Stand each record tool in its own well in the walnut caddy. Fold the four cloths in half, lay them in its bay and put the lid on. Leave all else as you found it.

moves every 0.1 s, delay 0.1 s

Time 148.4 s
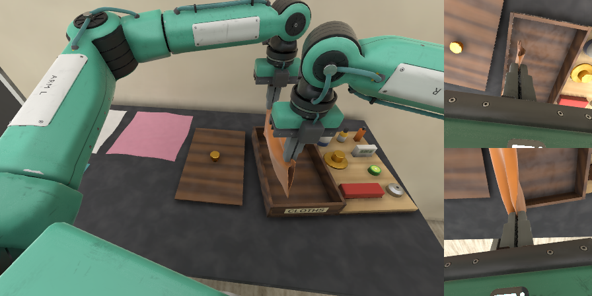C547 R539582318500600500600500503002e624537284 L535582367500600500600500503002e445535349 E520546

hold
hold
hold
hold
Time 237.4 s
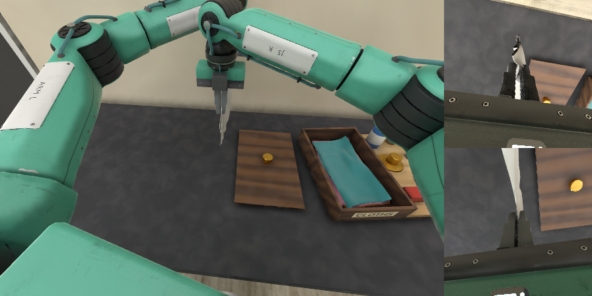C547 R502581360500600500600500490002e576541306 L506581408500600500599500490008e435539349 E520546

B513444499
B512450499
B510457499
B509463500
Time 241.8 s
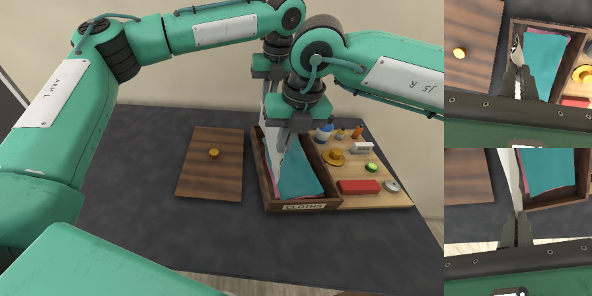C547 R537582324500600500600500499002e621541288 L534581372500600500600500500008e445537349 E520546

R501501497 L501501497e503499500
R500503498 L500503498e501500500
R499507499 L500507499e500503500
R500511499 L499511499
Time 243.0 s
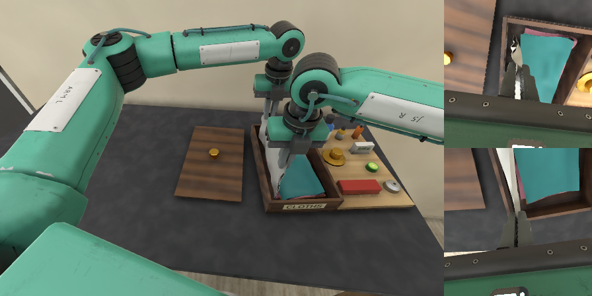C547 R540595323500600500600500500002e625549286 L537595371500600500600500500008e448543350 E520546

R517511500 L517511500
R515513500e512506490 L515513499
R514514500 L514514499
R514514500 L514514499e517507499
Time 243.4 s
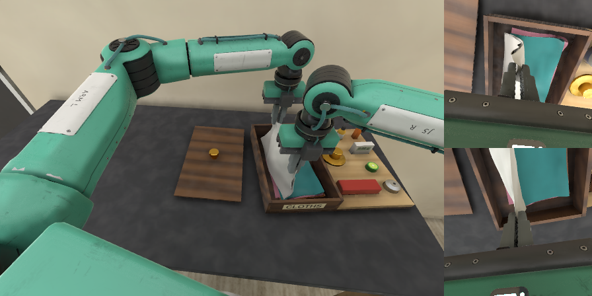C547 R548601323500600500600500500002e630552281 L544601371499600500600501500008e455546350 E520546

R514514500 L515514499e517506498
R514514499 L515514500
R515515499 L514515500
R515514500 L514514500
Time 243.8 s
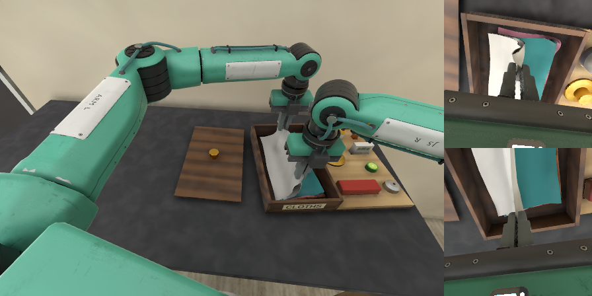C547 R554607324500600500600500500002e634555278 L551607372499600500600501500008e461549350 E520546

R514514500 L514514499
R513514500 L513513499
R512513500 L512512499
R511511500 L511511500
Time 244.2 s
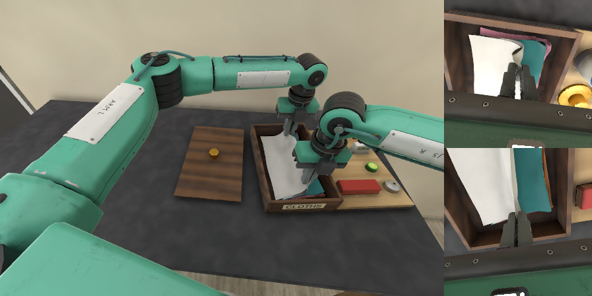C547 R560613324500600500600500500002e638558274 L557613372499600500600501500008e467553348 E520546

R509509500 L510510499
R508508500 L508508500
R506507500 L506506500
R505505500 L504505499
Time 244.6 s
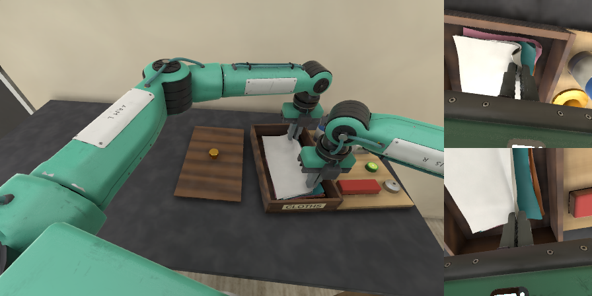C547 R564618324500600500600500500002e640561271 L561618372499600500600501500008e472556347 E520546

R503503499 L502503499
R502501499 L501501499
L500500499
hold
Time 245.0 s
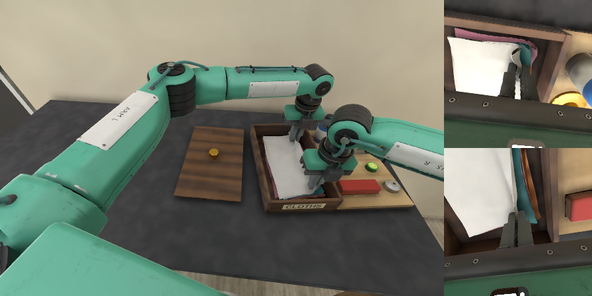C547 R566620324500600500600500500002e641562269 L563620372499600500600501500008e474557347 E520546

hold
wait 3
R497500500 L498499500
hold
hold
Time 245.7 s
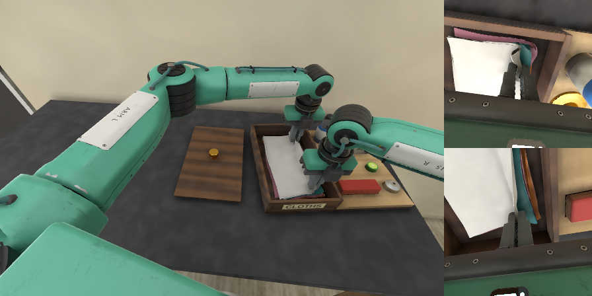C547 R566620324500600500600500500002e641562270 L563620372500600500600500500008e474557347 E520546

hold
R499499499500500500518 L499499499500500500514
hold
hold
hold
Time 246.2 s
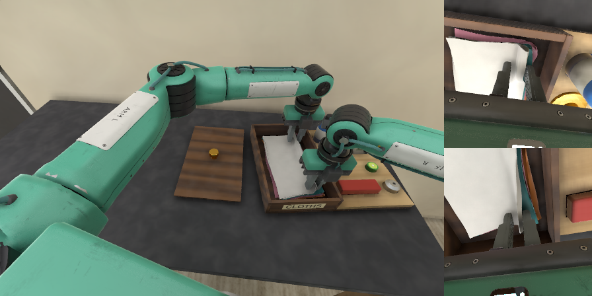C547 R566620324500600500600500500020e640562270 L562620372499600500600501500022e474557347 E520546

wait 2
R500497499 L499497499
R500494499 L499494500
R499490498 L499490500
R499486498e500497501 L498486500e501492500
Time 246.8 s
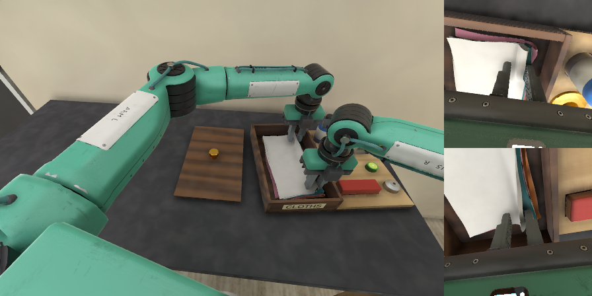C547 R566619324500600500600500500020e641561270 L562619372499600500600501500022e474557347 E520546

R499481499e500491501 L499481500e501489499
R499477499e500486501 L499477501
R497473498 L497474500
R495472497500500500513 L495472499500500500511
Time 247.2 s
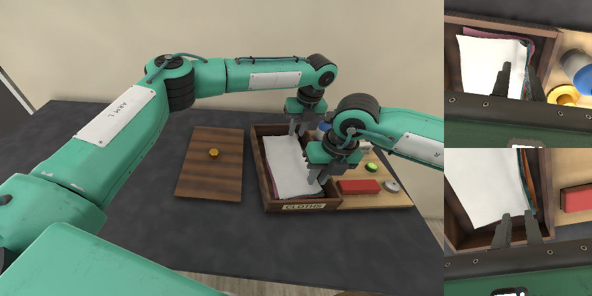C547 R566612324500600500600500500020e641558270 L562612373500600500600500500022e474552347 E520546

R490473497 L490472499
R485475497500500500509 L485475498500500500509
R482479497 L482478498
R483481498500500499506 L483481497500500499507
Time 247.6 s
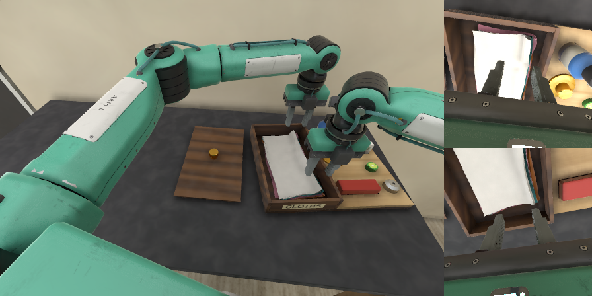C547 R562601323499600500600501500042e639552272 L559601373499600500600501500042e470547347 E520546

R486484498 L485485498e486491502
R488487498500500500504 L488487498500500500504
R490490498 L491489498
R492492498 L492491498
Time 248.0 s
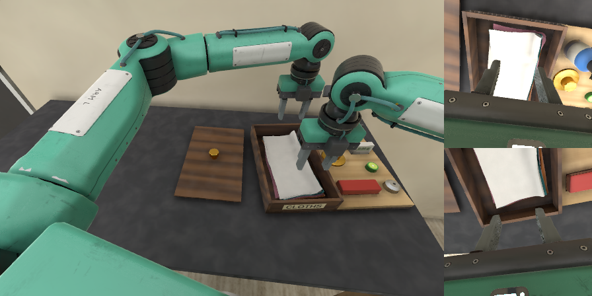C547 R557595322500600500600500500052e636548275 L553595372500600500600500500053e464543348 E520546

R494494498 L494494499
R496496499 L496496499
hold
hold
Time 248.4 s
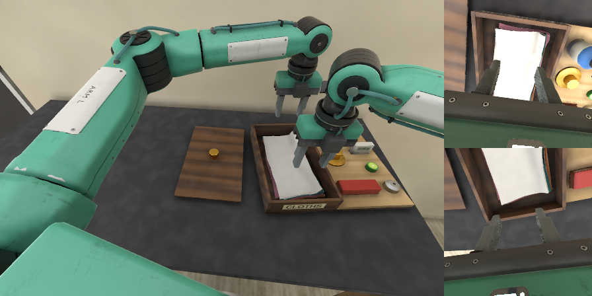C547 R554592322500600500600500500052e634547277 L551592372500600500600500500053e461542349 E520546

R500499499
L499499499
hold
R499499499
R500499498
R501499495
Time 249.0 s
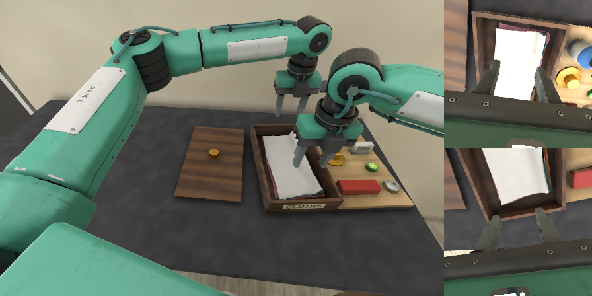C547 R554592322500600500600500500052e634547277 L551592372500600500600500500053e461542349 E520546

R502499490501499500500 L497499498
R504499483502499500500 L494500497
R507499476502499500500 L487500496
R509499470502499500500 L479501494500501500500
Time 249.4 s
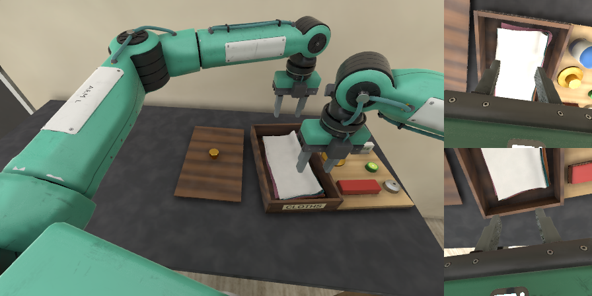C547 R556592317500600502600500501052e636547274 L549592371500600500600500500053e460542349 E520546

R510500467503499500500 L470502492500502500500
R510500466503499500500 L463504490500502500500
R509499468502499500500e516498477 L457504489500502500500e457501501
R508499472502499500500 L454504488500503500500
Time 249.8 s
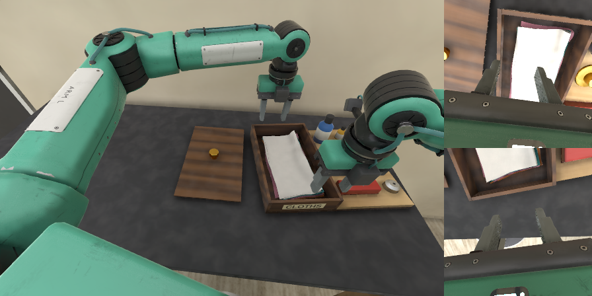C547 R560592304499600506600500503052e644548265 L536594368500600501600500498053e448543350 E520546

R507499477 L453504488
R506499481501500500500 L452506488499503501500
R504500487501500500500 L453505488499503501500
R502500491 L453505488500503500500
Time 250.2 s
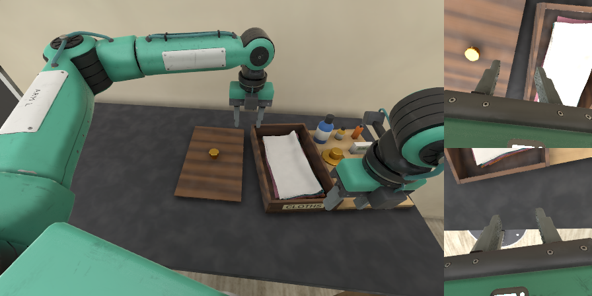C547 R563592295499600509600501503052e649547257 L517596363500600500600500493053e428544349 E520546

R501499494 L456507488500502500500e458504489
L461512490e464505489
L469518492499501501500
L479523495
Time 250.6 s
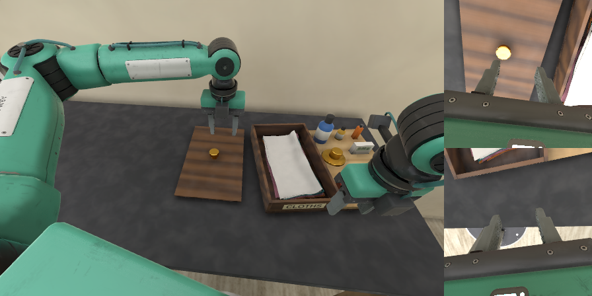C547 R564592293499600509600501503052e650547255 L500600358500600501600500491053e410546345 E520546

L487523497500501500500
L491521498
L493516498
L496510498
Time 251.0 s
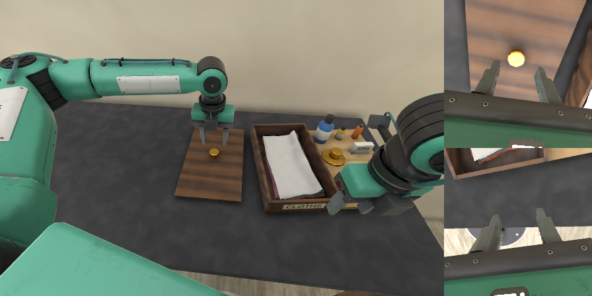C547 R564592293499600509600501503052e650547255 L494610357500600500599500490053e404551342 E520546

L498505498
hold
hold
hold
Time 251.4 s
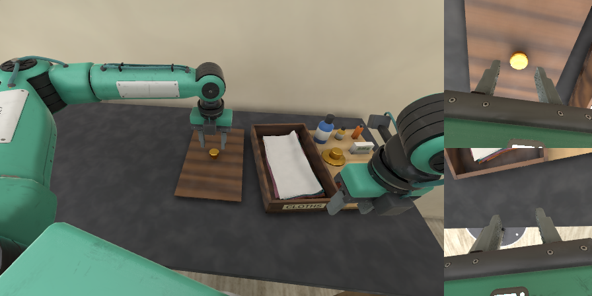C547 R564592293499600509600500503052e650547255 L494612357500600500599500490053e403553342 E520546

hold
hold
L501499500
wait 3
L500502499
L500506498500500500497
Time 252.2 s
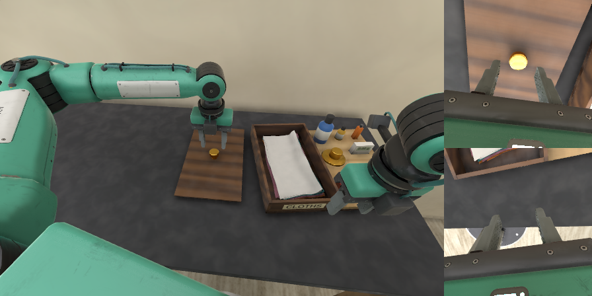C547 R564592293499600509600500503052e650547255 L494612357500600500599500490053e403553342 E520546

L500513498
L500518498500500500497
L500519498
L500517498e502505501
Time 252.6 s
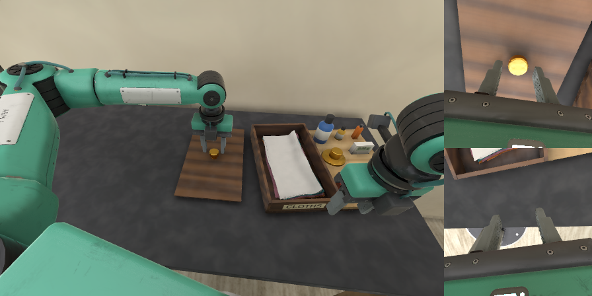C547 R564592293499600509600500503052e650547255 L494618357500600500599500490047e403555342 E520546

L500512499
L500507499
hold
hold
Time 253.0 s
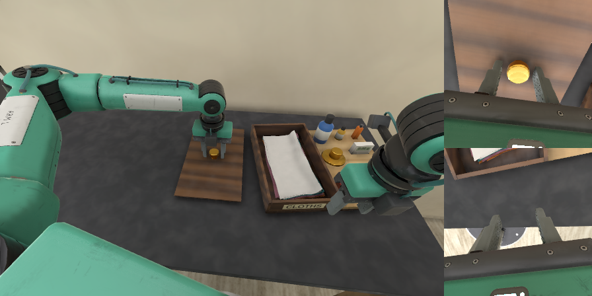C547 R564592293499600509600500503052e650547255 L494623357500600500599500490047e404557343 E520546

hold
L500499499500500500460
L500499499500500500460
L500499499500500500460
L500499499500500500490
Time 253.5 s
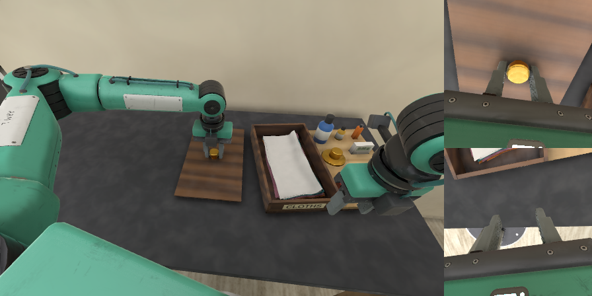C547 R564592293499600509600500503052e650547255 L494623357500600500599500490031e404557343 E520546

L500499499500500500490
L500499499500500500490
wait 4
L500497499
L500494499
L500487499
L500481499
L500476499
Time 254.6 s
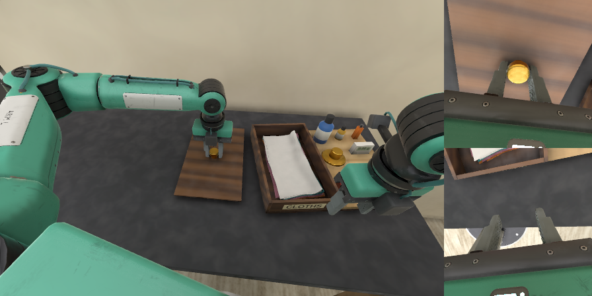C547 R564592293499600509600500503052e650547255 L494622356500600500599500490031e404556342 E520546

L500470499
L500465500
L501463499e503482500
L505466498500499500500
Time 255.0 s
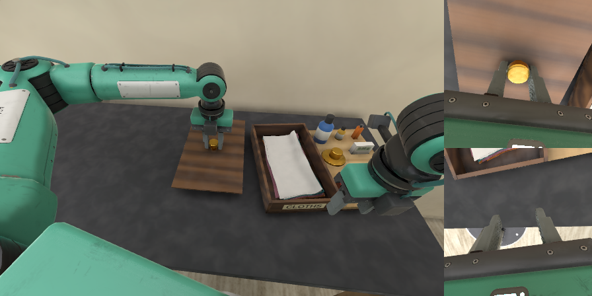C547 R564592293499600509600500503052e650547255 L494610357500600500599500490031e403552342 E520546

L511471497
L522482496500498500500
L532492495
L537498494501498500500
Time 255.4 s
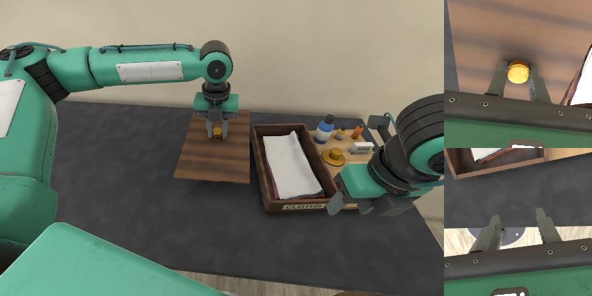C547 R564592293499600509600500503052e650547255 L499600356500600499600500492031e408547344 E520546

L538498493501497500500
L537498493e537496509
L538498493500498499500e539497508
L538498493500498499500e537497506
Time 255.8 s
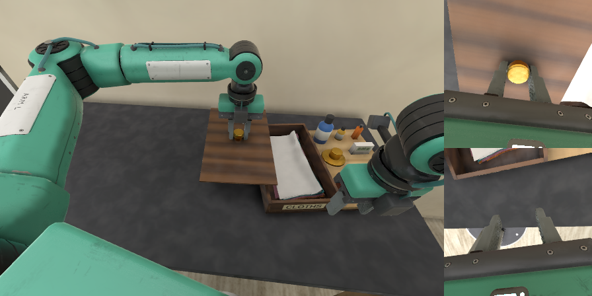C547 R564592293499600509600500503052e650547255 L514600354499600500600501495031e423546348 E520546

L537497493500497500500
L537498494500497500500
L537497494
L535498493500498499500
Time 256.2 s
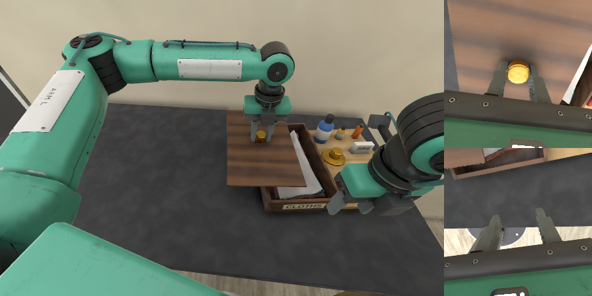C547 R564592293499600509600500503052e650547255 L528599352499600500600501499031e438544350 E520546

L532498493
L529498494501498500500
L526498495501498500500e529497497
L522500496
